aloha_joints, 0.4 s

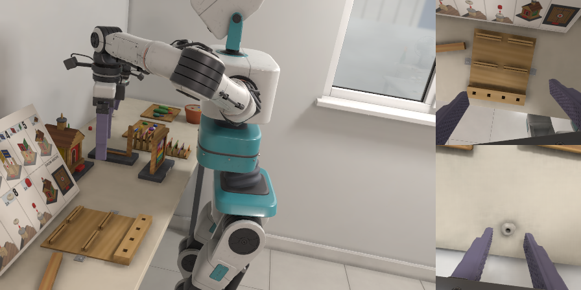R joints 89 59 -116 41 -67 61 168, 538 -626 40, 19 -3 -98, 17 99 0, 49. L joints 139 60 -125 116 -66 89 -123, 380 290 254, 0 0 -100, 14 -99 -1, 128. Torso joints 367. Base. Camera 174 1256 675, -8 -93 -37, -99 2 15
[2.427, 1.051, -2.179, 2.031, -1.151, 1.556, -2.151, 1.00, 1.553, 1.028, -2.027, 0.718, -1.167, 1.064, 2.931, 0.39, 0.367, 0.000, 0.000, 0.000]

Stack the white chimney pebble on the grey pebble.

[2.427, 1.052, -2.179, 2.032, -1.151, 1.556, -2.151, 1.00, 1.473, 0.996, -1.998, 0.649, -1.119, 1.036, 2.840, 0.32, 0.367, 0.000, 0.000, 0.000]
